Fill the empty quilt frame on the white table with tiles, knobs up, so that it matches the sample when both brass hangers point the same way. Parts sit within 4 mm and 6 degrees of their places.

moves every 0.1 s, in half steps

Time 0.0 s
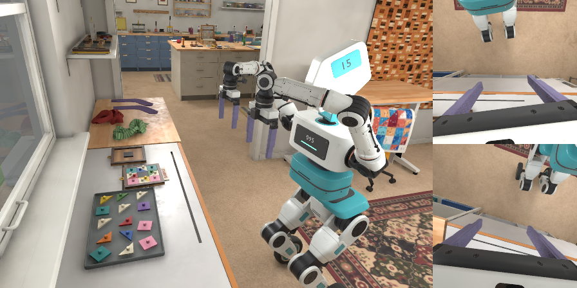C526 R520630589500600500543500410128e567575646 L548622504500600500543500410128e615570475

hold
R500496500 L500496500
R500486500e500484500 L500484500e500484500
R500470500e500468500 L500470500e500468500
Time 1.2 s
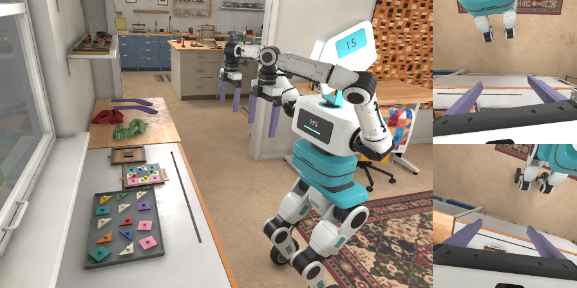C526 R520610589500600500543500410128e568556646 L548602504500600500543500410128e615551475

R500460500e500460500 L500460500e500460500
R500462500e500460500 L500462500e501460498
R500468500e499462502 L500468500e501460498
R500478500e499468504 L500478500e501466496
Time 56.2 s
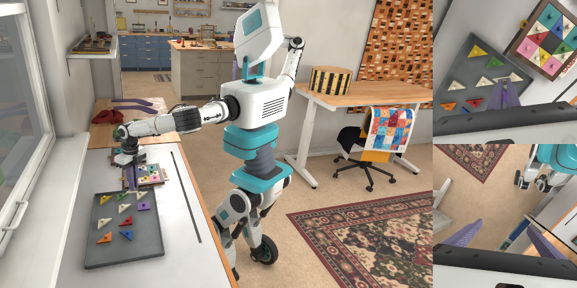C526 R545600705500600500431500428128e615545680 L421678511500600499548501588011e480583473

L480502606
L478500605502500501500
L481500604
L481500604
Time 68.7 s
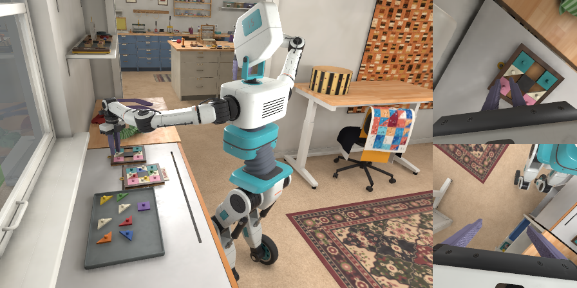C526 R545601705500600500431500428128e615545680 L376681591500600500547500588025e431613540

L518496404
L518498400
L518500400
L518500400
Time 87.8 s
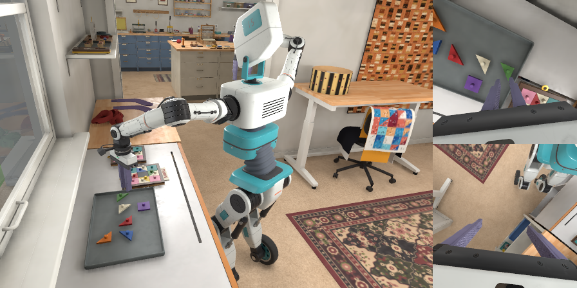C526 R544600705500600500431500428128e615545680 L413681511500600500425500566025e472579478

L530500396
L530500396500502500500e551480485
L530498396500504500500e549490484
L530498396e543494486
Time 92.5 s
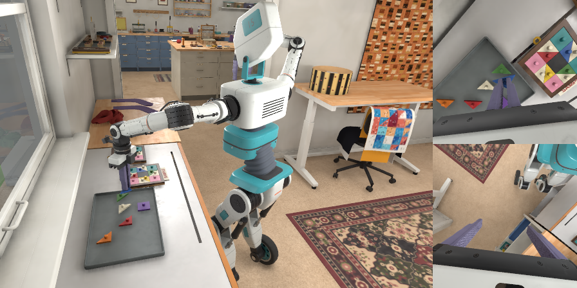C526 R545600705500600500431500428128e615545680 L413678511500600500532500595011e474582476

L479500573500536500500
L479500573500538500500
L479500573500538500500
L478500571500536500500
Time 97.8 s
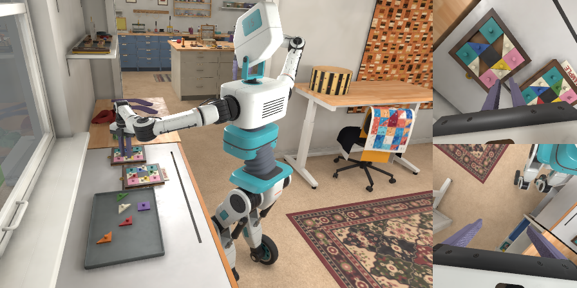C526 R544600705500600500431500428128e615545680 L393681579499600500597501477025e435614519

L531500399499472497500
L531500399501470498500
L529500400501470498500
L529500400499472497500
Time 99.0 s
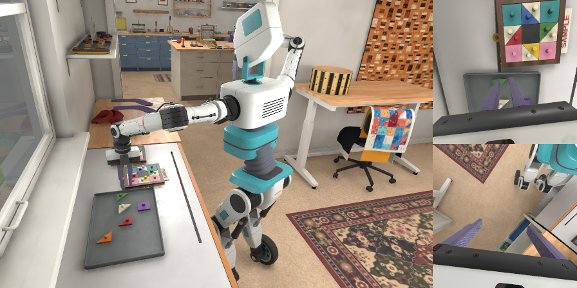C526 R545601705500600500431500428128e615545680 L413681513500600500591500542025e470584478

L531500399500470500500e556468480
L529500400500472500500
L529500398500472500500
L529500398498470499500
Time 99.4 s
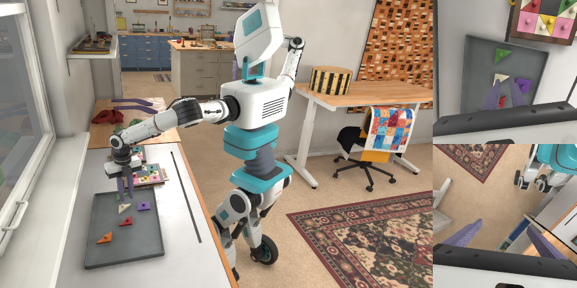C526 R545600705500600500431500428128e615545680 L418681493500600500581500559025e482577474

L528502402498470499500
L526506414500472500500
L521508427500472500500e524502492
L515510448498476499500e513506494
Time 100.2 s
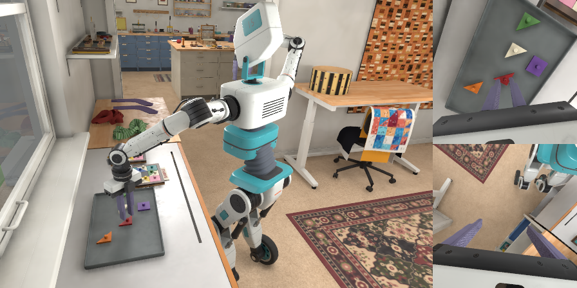C526 R545600705500600500431500428128e615545680 L425684470500600500559500581025e489577472

L500500500
L500502500
L500512500
L500522500
L498522499
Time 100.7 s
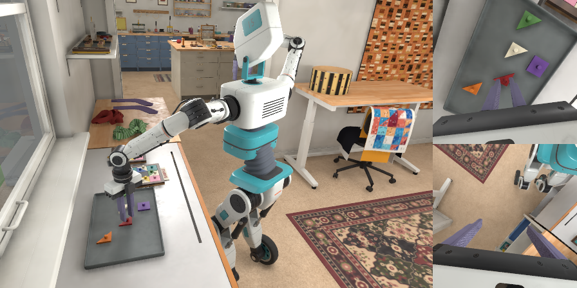C526 R545601705500600500431500428128e615545680 L425686470500600500559500580025e488577472

L500518500
hold
hold
L500500500
L500500500500500500475
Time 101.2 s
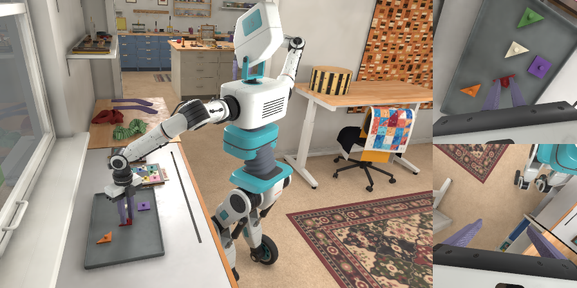C526 R545600705500600500431500428128e615545680 L425688470500600500559500580025e487578472

L500502500
hold
hold
hold
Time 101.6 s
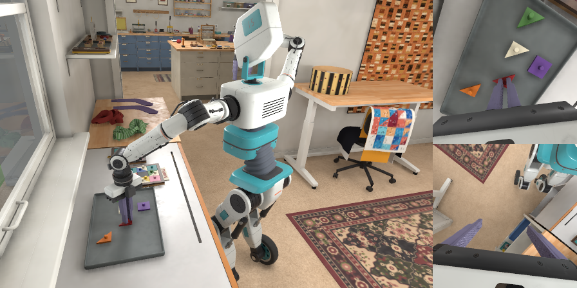C526 R545600705500600500431500428128e615545680 L425689470500600500559500580011e487578472

hold
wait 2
L500484500
L499470502
L497464507
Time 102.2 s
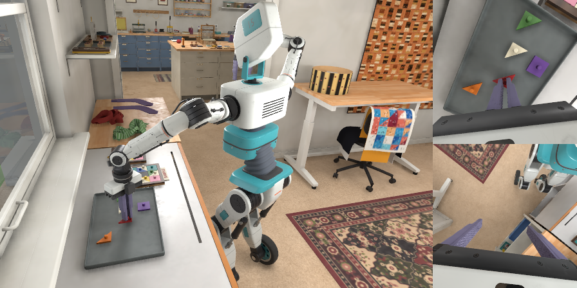C526 R545600705500600500431500428128e615545680 L425685470500600500559500580011e488577472

L493466519
L485474539
L477482562e483498505
L472488581e472504507
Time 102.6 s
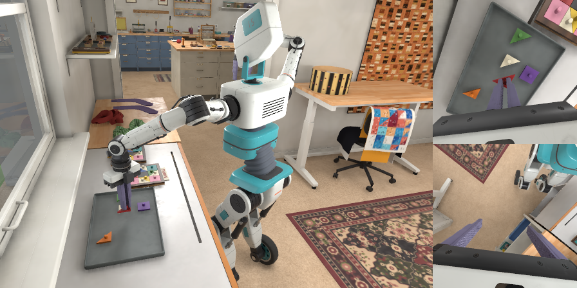C526 R545600705500600500431500428128e615545680 L421679480500600500559500581011e487575473

L465492594
L466498598
L465500600
L466500598
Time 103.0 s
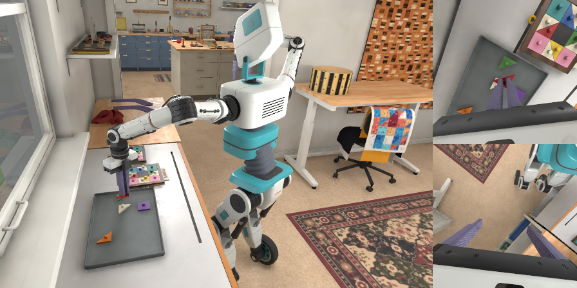C526 R545601705500600500431500428128e615545680 L415678499500600500559500580011e477577476

L464500597
L464500597
L466502598e442550523
L466502598e443558526
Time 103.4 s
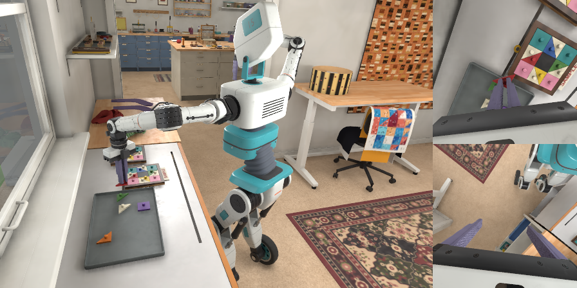C526 R545601705500600500431500428128e615545680 L406679523500600500559500580011e465585480

L463500599
L463500599
L466500598
L466500598
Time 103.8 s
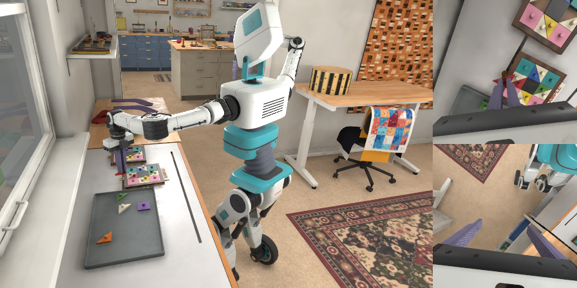C526 R544600705500600500431500428128e615545680 L399679542500600500559500580011e452599490

L464500597
L464500597
L466502598
L466502598
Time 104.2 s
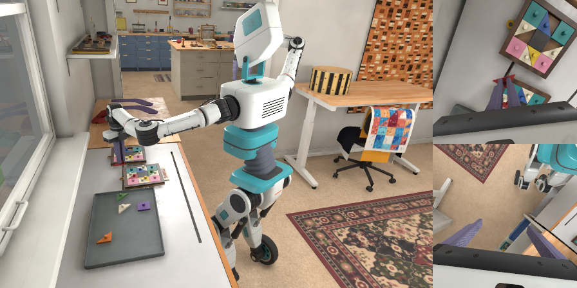C526 R545600705500600500431500428128e615545680 L391679566501600500559500580011e441612507

L464500597
L464500597
L466502596
L470502587
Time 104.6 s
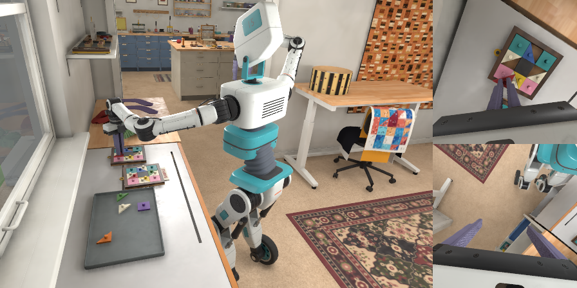C526 R544600705500600500431500428128e615545680 L383679587501600500559500580011e434618529

L474502571
L480504548
L486506531
L493508514
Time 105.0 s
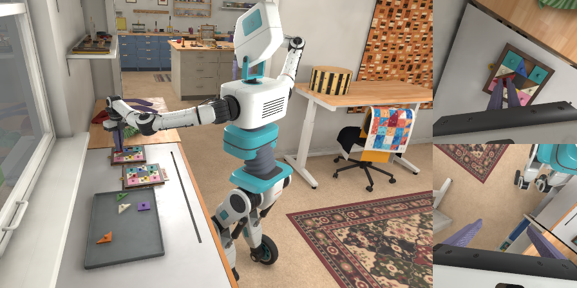C526 R545600705500600500431500428128e615545680 L380679596500600500559500580011e432618543

L499510504
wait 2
L500500500
hold
L500502500
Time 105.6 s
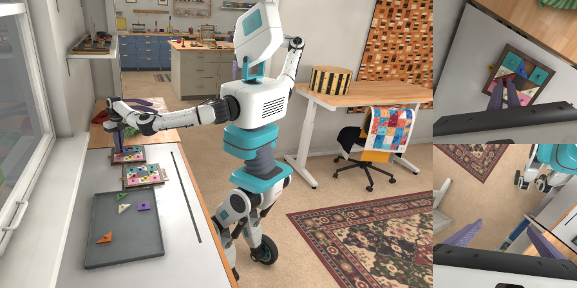C526 R545600705500600500431500428128e615545680 L380681597500600500559500580011e432618543

L500514500500498500500
L500528500
L500532500
L500526500500500500510
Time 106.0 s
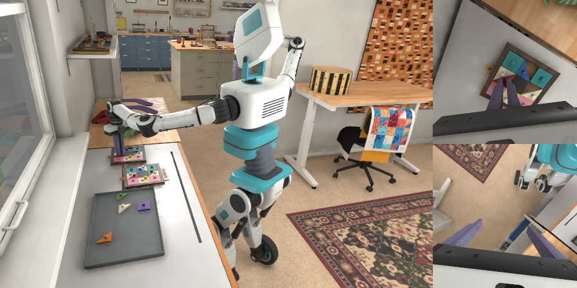C526 R545600705500600500431500428128e615545680 L380686597500600500559500581011e433620544

L500516500500500500506
L500508500
L500502500
hold
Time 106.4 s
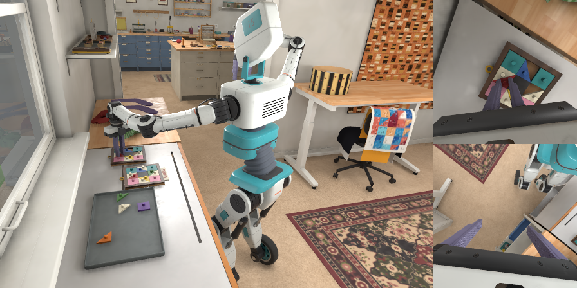C526 R545601705500600500431500428128e615545680 L380688597500600500559500581016e433621544

hold
hold
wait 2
L500486500
L501472498500500500508
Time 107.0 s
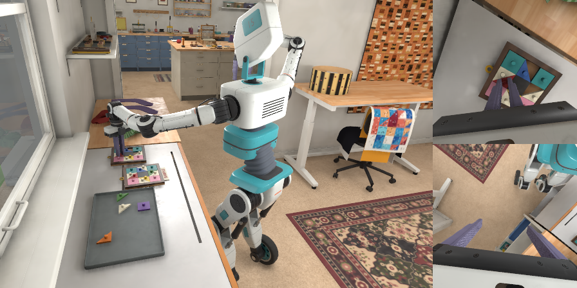C526 R544600705500600500431500428128e615545680 L380687597500600500559500581017e433620544

L503472493
L505480481
L512488457500496500500
L520492435
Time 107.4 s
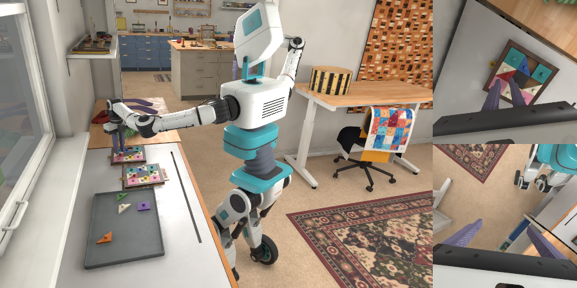C526 R545601705500600500431500428128e615545680 L381682592500600500558500582025e433619537

L526494414501496498500
L530496402501496498500
L531498399501494498500
L534498397
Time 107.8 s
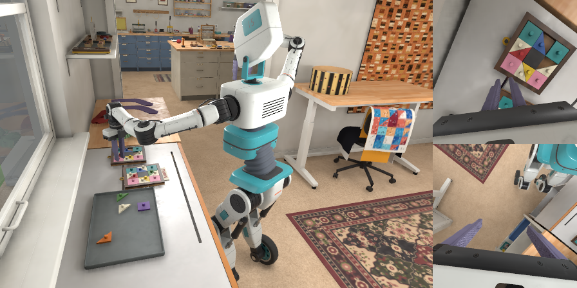C526 R544600705500600500431500428128e615545680 L387681572499600500555500584025e437616515

L534500397499496497500
L532500397498496499500
L532500397500494500500
L532500397
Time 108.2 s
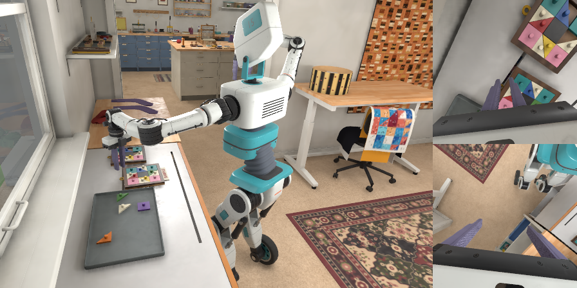C526 R544601705500600500431500428128e615545680 L394681549499600500552501585025e447605496

L531500399501496498500
L531500399499496497500
L532500397499496497500e554438458
L531502399501494498500
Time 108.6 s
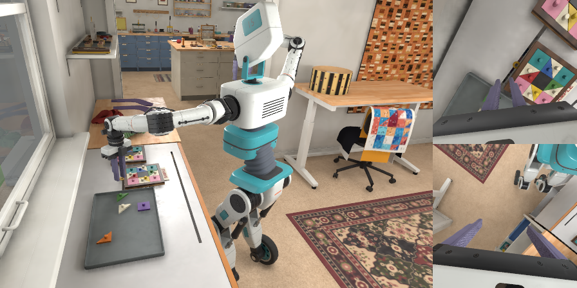C526 R545601705500600500431500428128e615545680 L400681530500600500550500587025e458590484

L527504410
L523508425500496500500
L517512449498496499500
L511512466
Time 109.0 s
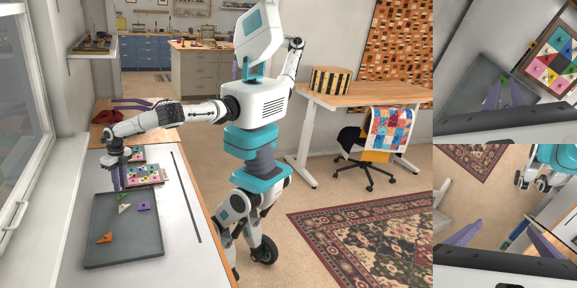C526 R545600705500600500431500428128e615545680 L406683511500600500546500589025e466582480

L504508482
hold
hold
hold
L500512500
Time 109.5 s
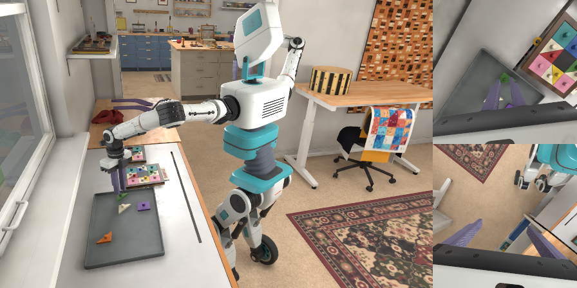C526 R545600705500600500431500428128e615545680 L407684509500600500546500589025e467582480

L500524500
L500524500
L500518500
hold
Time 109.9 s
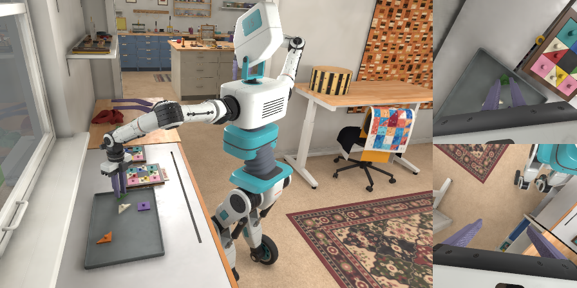C526 R544600705500600500431500428128e615545680 L407688509500600500546500589025e465583481

hold
L500500500500498500475
hold
L500502500
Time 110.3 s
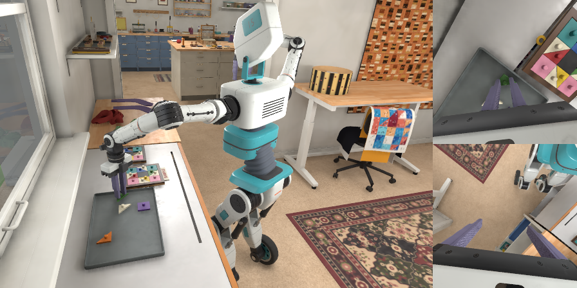C526 R545600705500600500431500428128e615545680 L407689509500600500546500589025e465583481

hold
hold
hold
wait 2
L500486500
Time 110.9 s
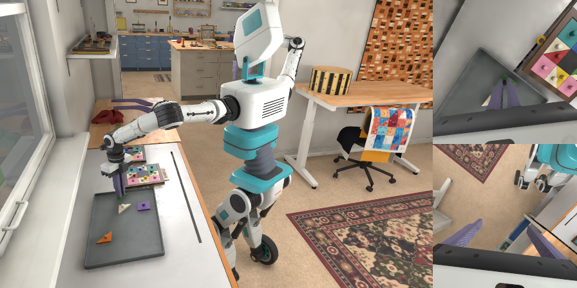C526 R545601705500600500431500428128e615545680 L407689509500600500546500589011e465583481

L499470502
L499462508
L499466521
L495474541
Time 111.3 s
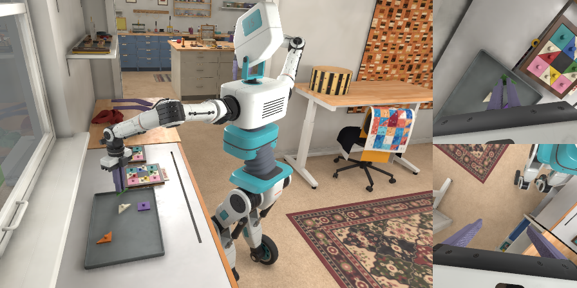C526 R545600705500600500431500428128e615545680 L407682511500600500545500589011e467581480

L493480564500502500500
L493488583
L494494596
L492498602
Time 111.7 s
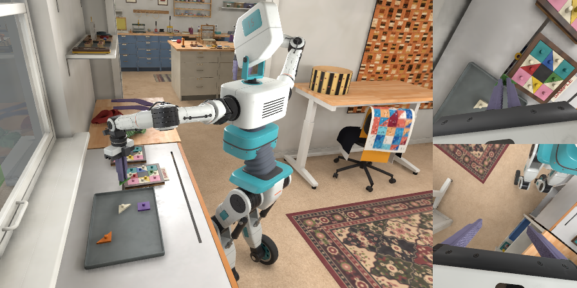C526 R545600705500600500431500428128e615545680 L405679528500600500546500589011e460587483

L490500603
L490500603
L491500603
L492500602
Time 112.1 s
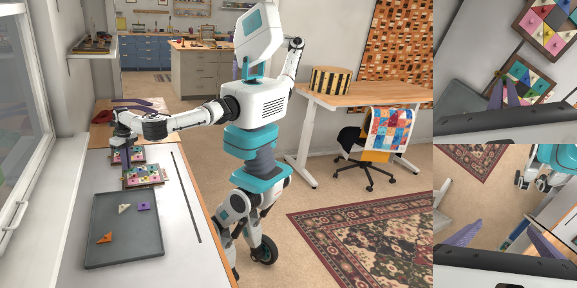C526 R545600705500600500431500428128e615545680 L403678550500600500546500589011e450602492

L490502601e454560566
L490502601
L490500603
L492500602
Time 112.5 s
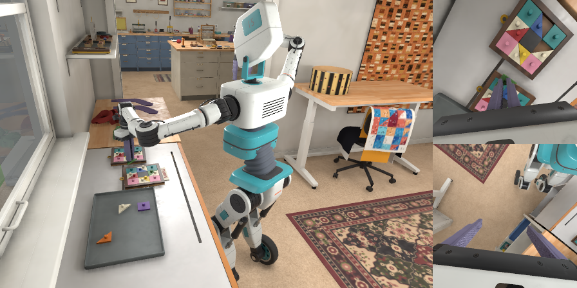C526 R545600705500600500431500428128e615545680 L401679572500600500546500589011e440614508

L492500602502502501500
L492502602
L491502599
L493502589
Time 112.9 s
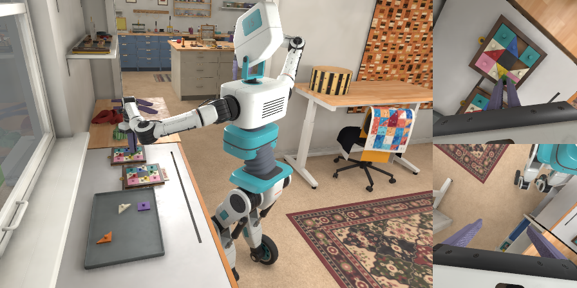C526 R545600705500600500431500428128e615545680 L400679592501600500547500588011e434620529

L494502574
L496504552
L497504531
L497508514
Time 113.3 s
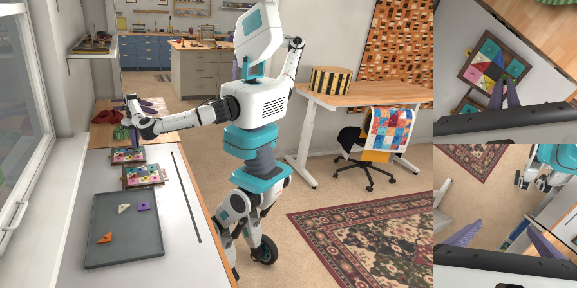C526 R545601705500600500431500428128e615545680 L398679606500600500547500588011e433622540

L499508504
L500506500
hold
hold
